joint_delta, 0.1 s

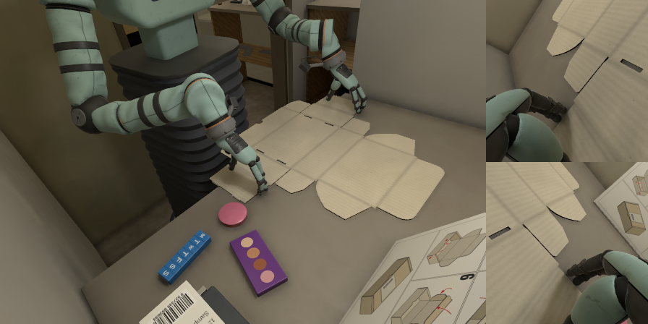R joints 8 22 -21 108 33 -93 62, 417 -211 857, -9 1 -100, 99 -11 -9, 81, tips 13 -11 103, 18 89 104, 3 88 106. L joints 21 26 -31 97 36 -89 57, 465 188 856, -8 13 -99, -99 10 9, 81, tips 13 10 103, 18 -89 104, 4 -88 105. Torso joints 356. Base. Camera 745 -544 1286, -55 55 -63, 77 63 -12

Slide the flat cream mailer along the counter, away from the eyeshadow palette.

R514493511533537431521500t500500500i500500500m499496501 L508497516535535444510500t500500500i500500500m501502500
